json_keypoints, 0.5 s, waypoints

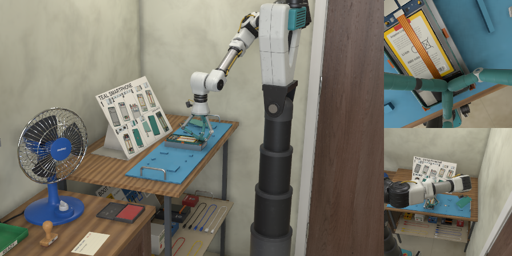R 420 -211 18, 0 0 -100, -77 -64 -1, 0, tips 0 -7 164, 6 3 164, -5 2 164. Base. Camera -506 1681 809, 43 -84 -32, -89 -46 1
{"arm": {"points": [419.1, -211.2, 138.5, 427.5, -204.3, 18.6, 411.9, -217.1, 18.4], "thumb": [0.0, -7.1, 163.5], "index": [5.7, 3.1, 164.1], "middle": [-5.4, 2.3, 164.0]}, "base": [0.0, 0.0, 0.000]}

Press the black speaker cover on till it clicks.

{"arm": {"points": [416.0, -211.5, 146.8, 428.9, -201.1, 26.9, 404.5, -221.3, 26.7], "thumb": [0.0, -12.4, 167.6], "index": [10.4, 5.7, 167.2], "middle": [-10.2, 5.9, 167.5]}, "base": [0.3, 0.0, 0.000]}
